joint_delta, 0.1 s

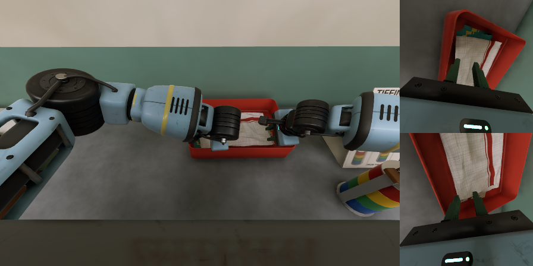R joints 112 56 -111 115 -124 59 -23, 521 -266 97, 45 3 -89, 89 7 45, 30. L joints 109 2 -106 93 -121 79 12, 501 -52 100, 46 4 -89, 88 6 46, 30. Torso joints 453. Base. Head 0 52. Camera 162 0 560, 62 0 -79, 0 -100 0

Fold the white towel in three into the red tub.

R503503502506502504500500 L504501503506503505502500 B500500500
